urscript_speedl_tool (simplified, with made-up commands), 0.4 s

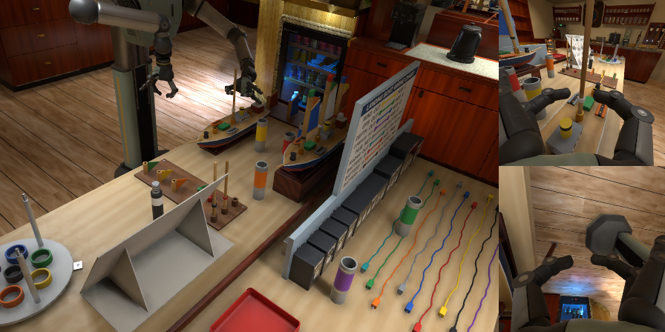R -325 739 1555, -5 100 4, -92 -6 39, 24, tips 0 -22 129, 23 102 129, 0 20 131, -23 102 129. L -1 708 1555, -22 1 -98, -98 0 22, 32, tips 0 26 129, 23 -103 129, 0 -24 131, -23 -103 129. Base. Camera 1726, 4 57 82, 100 -7 0

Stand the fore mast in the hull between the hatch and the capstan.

right: speedl(in_tool([0.000, 0.000, 0.000, 0.00, 0.00, 0.00]), a=5)
right: rq_move(206)
right: set_thumb([0.000, 0.000, 0.000])
right: set_index([0.000, 0.000, 0.000])
right: set_middle([0.000, 0.000, 0.000])
right: set_ring([0.000, 0.000, 0.000])
left: speedl(in_tool([0.000, 0.006, -0.031, -0.32, -0.27, 0.15]), a=5)
left: rq_move(191)
left: set_thumb([0.000, 0.000, 0.000])
left: set_index([0.000, 0.000, 0.000])
left: set_middle([0.000, 0.000, 0.000])
left: set_ring([0.000, 0.000, 0.000])
set_base([0.000, 0.000, 0.000])
